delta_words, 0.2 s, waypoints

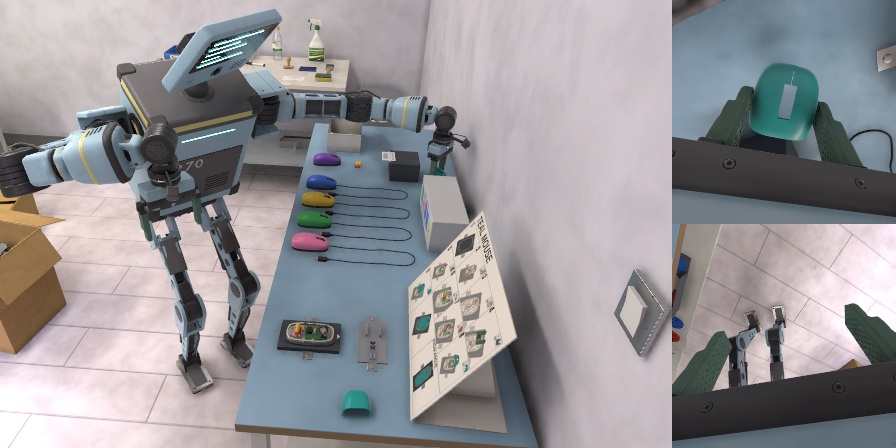R -356 647 968, 0 100 0, -78 0 -63, 110. L 400 819 1633, -1 100 1, -60 0 -80, 58. Base. Camera 1699, 2 54 84, 100 -3 0

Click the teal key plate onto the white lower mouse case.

R right 0 L left 31 up 84 near 23 tipaway 0 close 4 B500500500
